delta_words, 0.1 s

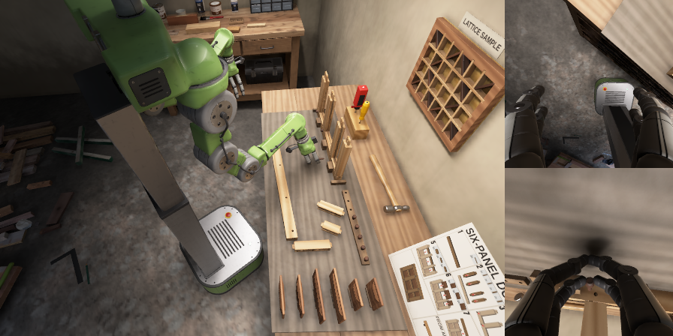R 221 944 776, 40 92 -6, -10 11 99, 0, tips 19 -6 145, 18 5 146, -18 14 146, -18 -11 146. L -163 758 1132, 0 100 0, 58 0 -81, 126, tips 18 74 147, 18 -74 147, -18 -74 147, -18 74 147. Base. Camera 989, -6 78 62, 100 8 0

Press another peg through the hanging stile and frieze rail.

R right 8 down 7 away 17 tipaway 6 cw 5 tipright 1t500511495i500483491m500481491r500519492 L right 0 tipaway 0 B500500500
